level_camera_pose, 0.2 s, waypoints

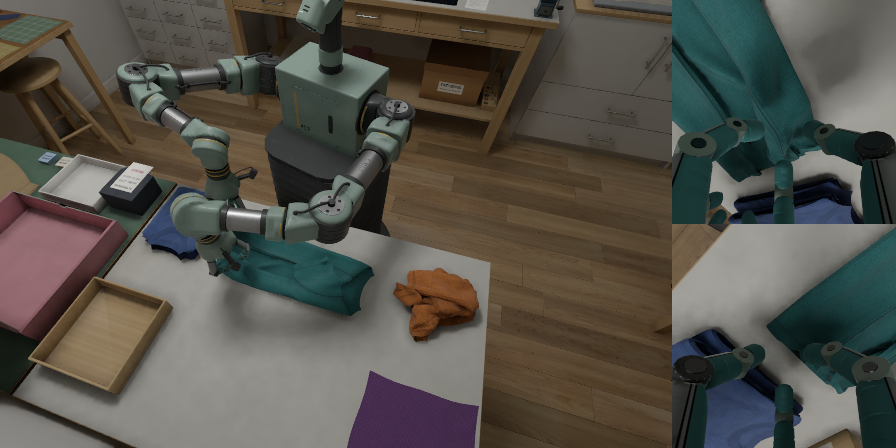R -307 793 608, -3 99 -14, 6 -14 -99, 40, tips 0 -28 147, 24 14 147, -24 14 147. L -283 795 464, 4 99 14, -31 15 -94, 40, tips 0 28 147, 24 -14 147, -24 -14 147. Base. Camera 863, 0 81 59, 100 0 0
R423698402497599486506486401040t500500500i500500500m500500500 L429699366504599514469515406040t500500500i500500500m500500500 B500500500

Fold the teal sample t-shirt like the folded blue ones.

R425700401497599485491485402040 L425700367504599515470516406039
